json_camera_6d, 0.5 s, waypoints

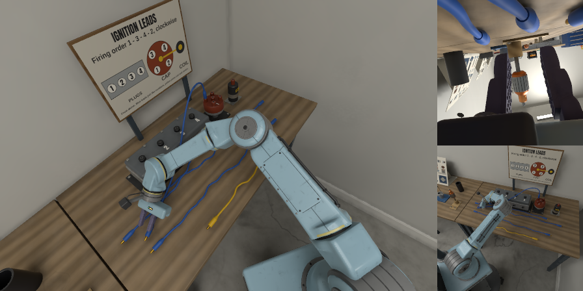R -253 258 665, -31 95 8, 89 32 -32, 26. Base. Camera 711, -6 -61 -79
{"arm": {"position": [-0.253, 0.258, 0.665], "rotation": [0.325, 0.032, 0.945, 0.892, 0.321, -0.318], "gripper": 0.026}, "base": [0.000, 0.000, 0.000]}

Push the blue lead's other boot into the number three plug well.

{"arm": {"position": [-0.246, 0.284, 0.681], "rotation": [0.291, 0.015, 0.957, 0.919, 0.275, -0.284], "gripper": 0.026}, "base": [0.000, 0.000, 0.000]}
